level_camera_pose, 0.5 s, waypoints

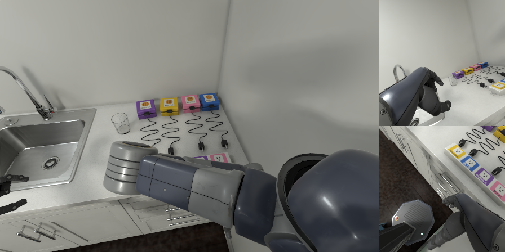R 90 627 175, -2 85 -53, -52 45 73, 96, tips 15 -12 123, 21 106 124, 4 106 125, -13 107 122, -28 104 102. L -461 459 205, 42 72 55, 6 58 -81, 28, tips 15 -17 124, 15 -76 126, 6 -44 74, -10 -40 66, -22 -39 60. Base. Head -30 45. Camera 686, 0 71 71, 100 0 0
R522657294498585447448545573096t500500500i500500500m500500500r500500500l500500500 L385615301542572555506558419028t500500500i500500500m500500500r500500500l500500500 B500500500 E500500

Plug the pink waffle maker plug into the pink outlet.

R520657293498584447448544573096 L385618303539575554504557418028r500500501
